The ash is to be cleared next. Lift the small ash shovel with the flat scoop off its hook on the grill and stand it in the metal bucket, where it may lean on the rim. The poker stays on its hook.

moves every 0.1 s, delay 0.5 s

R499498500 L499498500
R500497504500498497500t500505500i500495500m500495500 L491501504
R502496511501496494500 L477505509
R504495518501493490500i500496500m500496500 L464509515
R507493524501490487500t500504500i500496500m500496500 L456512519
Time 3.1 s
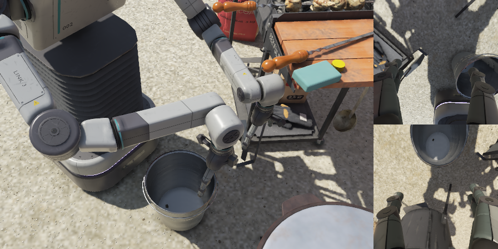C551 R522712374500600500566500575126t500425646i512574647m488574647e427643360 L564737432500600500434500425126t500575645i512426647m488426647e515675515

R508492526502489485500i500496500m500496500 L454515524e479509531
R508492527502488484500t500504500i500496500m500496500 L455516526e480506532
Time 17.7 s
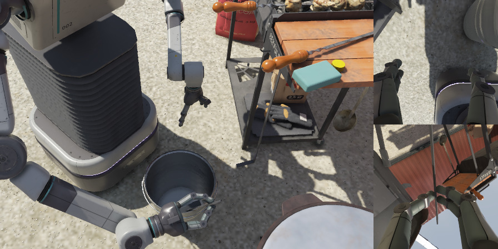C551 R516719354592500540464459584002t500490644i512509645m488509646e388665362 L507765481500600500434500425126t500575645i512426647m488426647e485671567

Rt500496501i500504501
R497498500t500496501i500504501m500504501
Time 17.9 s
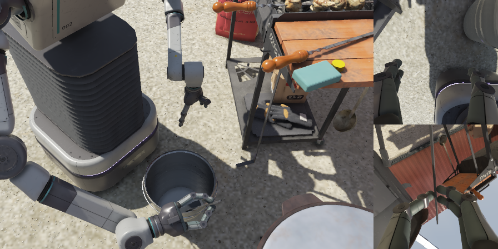C551 R516718354592500540464459584004t500489644i512510645m488510646e388665362 L507765481500600500434500425126t500575645i512426647m488426647e485671567

R487498495t500494500i500506500m500506500
R474496489t500497500i500503500m500503500e483493492
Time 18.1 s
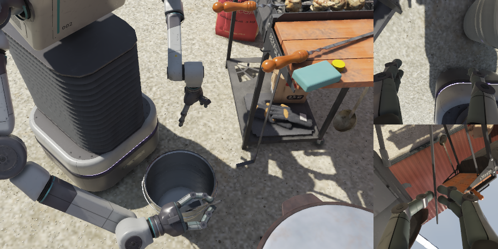C551 R516718354592500540464459584012t500485644i512514645m488514646e388665362 L507765481500600500434500425126t500575645i512426647m488426647e485671567

R463490484t500493500i500507500m500507500e471488487
R460483483t500497500i500503500m500503500e466485487
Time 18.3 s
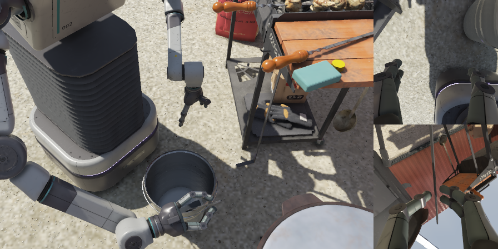C551 R516719354592500540464459584017t500482645i512516646m488516646e388665362 L507765481500600500434500425126t500575645i512426647m488426647e485671567

R465481486t500493500i500508500m500508500e470486489
R474482490e478488492
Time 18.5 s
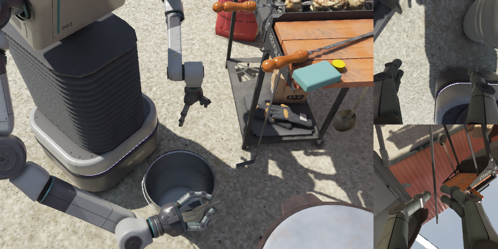C551 R514718353592500540464459584022t500480645i512519647m488519647e387665361 L507765481500600500434500425126t500575645i512426647m488426647e485671567

R485490495e490494496
hold
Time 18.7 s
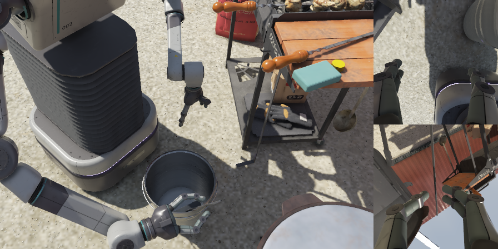C551 R507717350592500540464459584027t500477645i512521646m488521647e380662358 L507765481500600500434500425126t500575645i512426647m488426647e485671567

hold
hold
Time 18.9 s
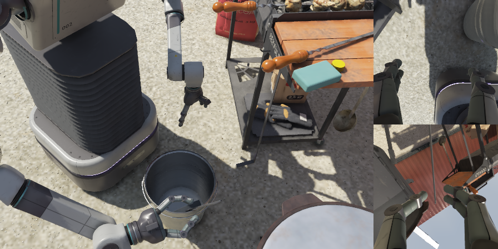C551 R499713347592500539464459584033t500474645i512524646m488524647e372659356 L507765481500600500434500425126t500575645i512426647m488426647e485671567

hold
hold
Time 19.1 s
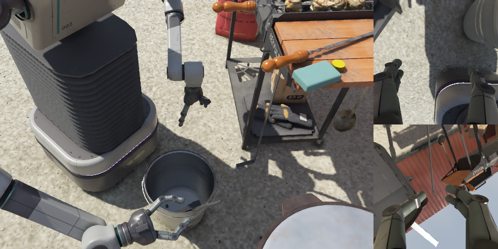C551 R495711345592500540464459584041t500471645i512528646m488528647e369657355 L507765481500600500434500425126t500575645i512426647m488426647e485671567

hold
hold
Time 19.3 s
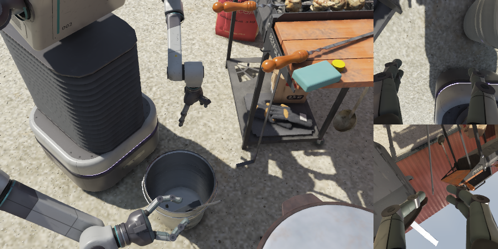C551 R495711345592500540464459584042t500470645i512529646m488529647e369657355 L507765481500600500434500425126t500575645i512426647m488426647e485671567

hold
hold
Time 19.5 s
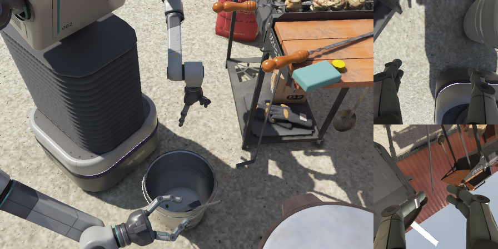C551 R495711345592500540464459584042t500470645i512529646m488529647e369657355 L507765481500600500434500425126t500575645i512426647m488426647e485671567

hold
hold
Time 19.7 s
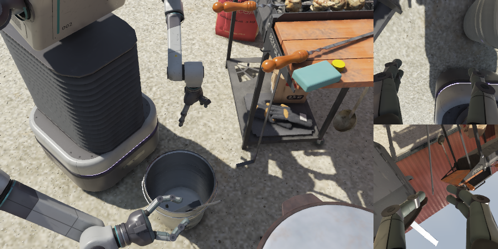C551 R495711345592500540464459584042t500470645i512529646m488529647e369657355 L507765481500600500434500425126t500575645i512426647m488426647e485671567

hold
hold
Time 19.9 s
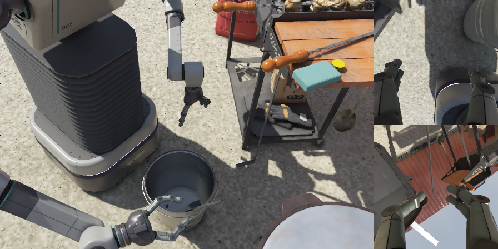C551 R495711345592500540464459584042t500470645i512529646m488529647e369657355 L507765481500600500434500425126t500575645i512426647m488426647e485671567

hold
hold
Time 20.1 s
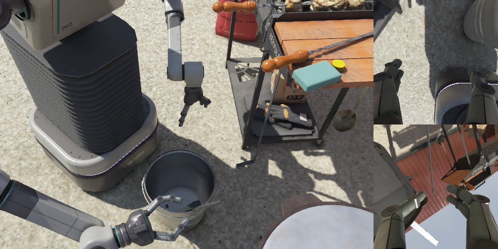C551 R495711345592500540464459584042t500470645i512529646m488529647e369657355 L507765481500600500434500425126t500575645i512426647m488426647e485671567

hold
hold
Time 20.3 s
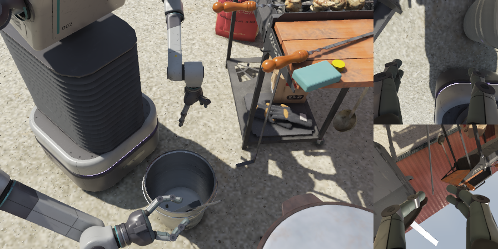C551 R495711345592500540464459584042t500470645i512529646m488529647e369657355 L507765481500600500434500425126t500575645i512426647m488426647e485671567

hold
hold
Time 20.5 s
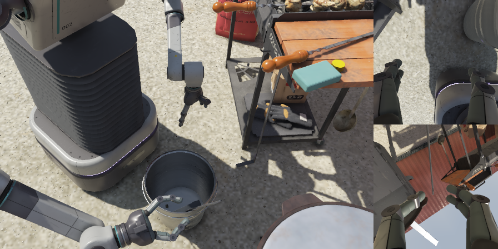C551 R495711345592500540464459584042t500470645i512529646m488529647e369657355 L507765481500600500434500425126t500575645i512426647m488426647e485671567

done
